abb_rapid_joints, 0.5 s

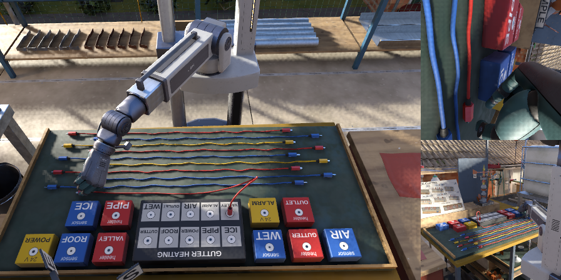R joints 34 90 68 0 -31 -68, 641 -428 55, 16 -78 -61, 97 24 -5, 7, tips 15 28 122, 16 63 122, 6 36 87, -9 31 78, -18 32 70. Torso joints 575. Base. Camera 1138 -62 849, -64 4 -77, 7 100 0
MoveAbsJ [34.0,89.8,68.5,0.3,-30.7,-68.0], vmax, fine, tool0;
g_MoveTo 7.0;
Set_thumb [15.2,27.5,122.1];
Set_index [15.6,62.9,122.3];
Set_middle [6.0,36.1,86.6];
Set_ring [-8.7,31.4,78.4];
Set_little [-17.8,32.2,69.9];
Set_torso [575.3];
Set_base [0.0,0.0,0.0];

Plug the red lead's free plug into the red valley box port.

MoveAbsJ [34.0,89.8,68.5,0.3,-30.6,-68.0], vmax, fine, tool0;
g_MoveTo 6.7;
Set_thumb [15.4,27.5,122.1];
Set_index [15.5,62.4,122.4];
Set_middle [6.0,35.8,86.3];
Set_ring [-8.7,31.2,77.6];
Set_little [-17.6,32.5,70.8];
